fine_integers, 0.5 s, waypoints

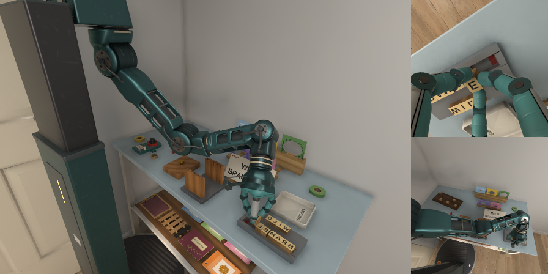R 146 -509 61, -1 0 -100, 93 37 -1, 15, tips 0 -19 152, 5 3 151, -19 11 152. Camera -330 -689 538, 72 55 -42, 62 -79 2
14599,-50884,6139,-17616,-25961,75,1506,0,-1938,15174,542,313,15138,-1893,1093,15157

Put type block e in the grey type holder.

14768,-50544,5788,-17642,-25937,69,26,0,-1687,15077,298,203,15001,-1585,946,15034
